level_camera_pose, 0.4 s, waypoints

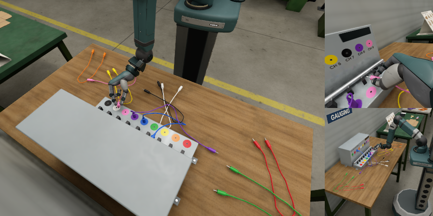R -193 539 386, 1 56 -83, -100 -1 -2, 1, tips 16 34 124, 16 56 125, 6 44 68. Camera 1447, -1 83 55, 100 1 0
R452635346501556417400499498001t500500500i500500500m500500500

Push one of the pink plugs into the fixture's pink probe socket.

R454626347501565424401488488000t501505498i501495498m500501498
